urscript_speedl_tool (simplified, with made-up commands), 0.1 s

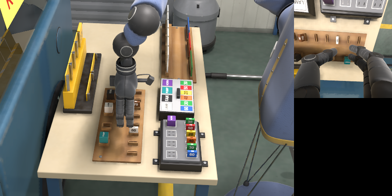R -40 960 1210, 1 100 0, -4 0 -100, 34, tips 0 -29 177, 15 27 178, -15 27 178. Camera 1067, 2 59 81, 100 -3 0

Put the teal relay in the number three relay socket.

speedl(in_tool([-0.195, 0.062, 0.033, 0.00, 0.00, 0.00]), a=5)
rq_move(200)
set_thumb([0.000, 0.000, 0.000])
set_index([0.000, 0.000, 0.000])
set_middle([0.000, 0.000, 0.000])
